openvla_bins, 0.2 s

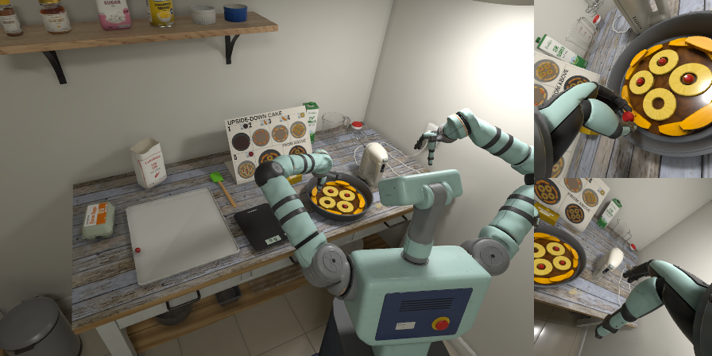R 556 -84 1134, -3 78 62, -9 -62 78, 81, tips 13 -10 103, 18 89 104, 3 90 105. L 221 45 1346, -7 85 52, -24 49 -84, 15, tips 12 -26 105, 20 -53 106, 5 -53 105. Base. Camera 964, 4 -78 -62

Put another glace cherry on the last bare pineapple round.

128 128 128 128 128 128 255 128 128 128 128 128 128 128 128 128 155 141 145 128 137 136 36 128 128 128 128 128 128 128 128 128 128 128 128
